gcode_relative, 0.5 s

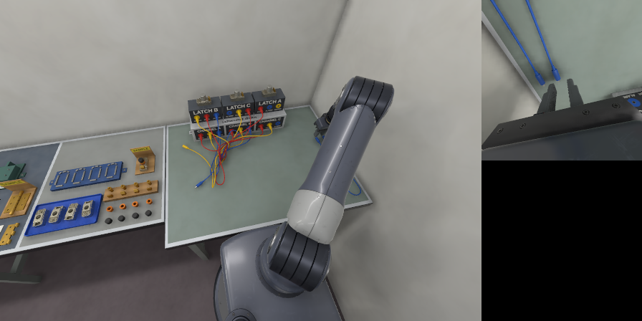R 571 -374 56, 26 2 -97, -5 100 0, 24. Base. Camera 12 137 753, 56 -12 -82, -20 -98 0

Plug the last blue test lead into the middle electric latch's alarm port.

G91 G1 X-1.3 Y-8.8 Z-3.5
